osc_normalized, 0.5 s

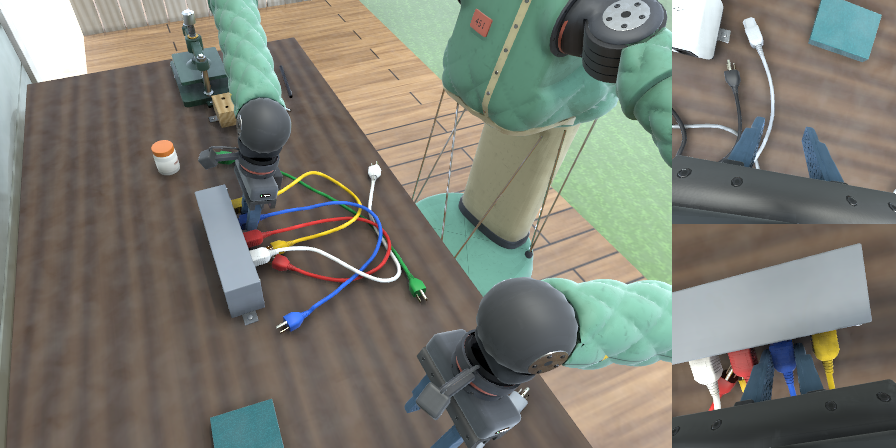R 837 84 51, 23 -5 -97, -19 -98 0, 25. L 830 579 128, 33 -7 -94, -19 -98 0, 46. Camera 1037 682 712, -37 -56 -74, -84 54 1

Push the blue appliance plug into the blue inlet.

[0.045, -0.007, 0.001, -0.003, -0.007, 0.002, 0.73, 0.000, 0.000, 0.000, 0.000, 0.000, 0.000, 0.16]
